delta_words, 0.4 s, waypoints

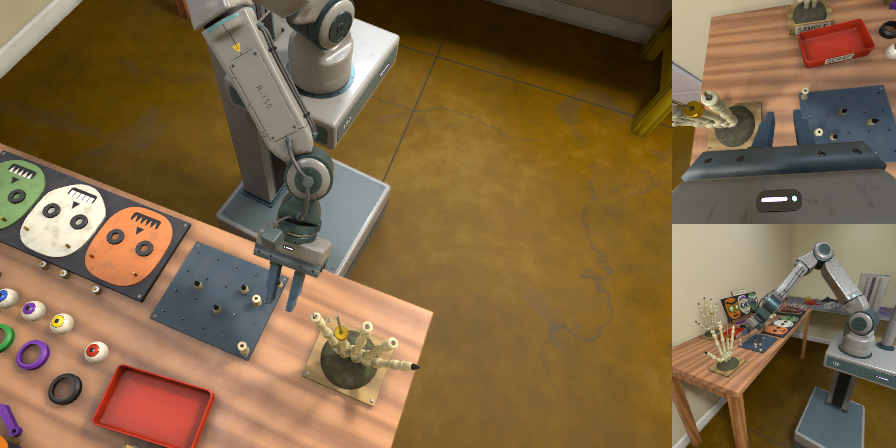R -67 743 258, -21 76 -62, -93 4 37, 26. Base. Camera 871, 3 88 48, 100 -3 0

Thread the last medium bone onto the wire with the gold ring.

R left 58 down 45 near 28 tipnear 3 tipleft 4 B500500500
